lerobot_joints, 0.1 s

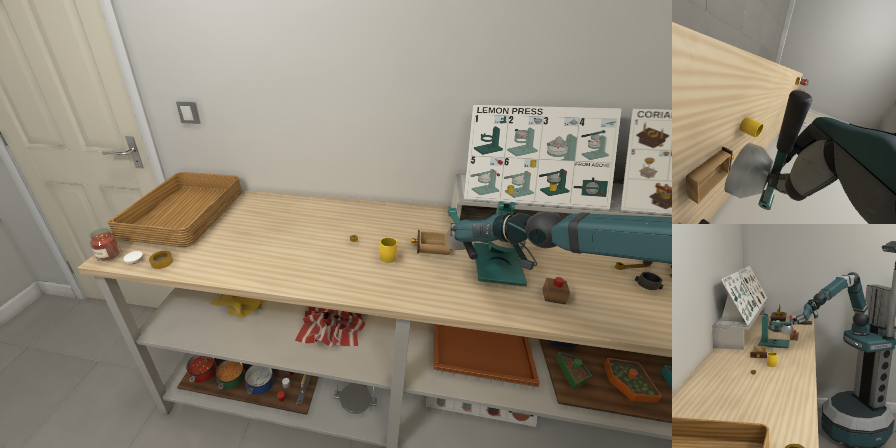R joints -23 23 87 2 -74, 734 259 185, 85 -26 -46, 29 96 -2, 3, tips 14 32 124, 16 57 125, 7 44 65. Torso joints 468. Base. Camera 25 779 725, 82 -21 -53, -27 -96 -3
{"j1.pos": -23.2, "j2.pos": 23.5, "j3.pos": 87.1, "j4.pos": 1.9, "j5.pos": -73.5, "grip.pos": 3, "thumb_x.pos": 14.1, "thumb_y.pos": 32.5, "thumb_z.pos": 124.0, "index_x.pos": 16.4, "index_y.pos": 56.9, "index_z.pos": 125.1, "middle_x.pos": 6.7, "middle_y.pos": 44.2, "middle_z.pos": 64.9, "t1.pos": 467.8, "forward.pos": 0.0, "left.pos": 0.0, "turn_left.pos": 0.0}

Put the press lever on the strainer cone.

{"j1.pos": -19.6, "j2.pos": 19.4, "j3.pos": 88.5, "j4.pos": 5.0, "j5.pos": -74.5, "grip.pos": 0, "thumb_x.pos": 19.3, "thumb_y.pos": 58.3, "thumb_z.pos": 113.8, "index_x.pos": 20.6, "index_y.pos": 32.8, "index_z.pos": 113.4, "middle_x.pos": 6.6, "middle_y.pos": 45.1, "middle_z.pos": 64.1, "t1.pos": 467.9, "forward.pos": 0.0, "left.pos": 0.0, "turn_left.pos": 0.0}
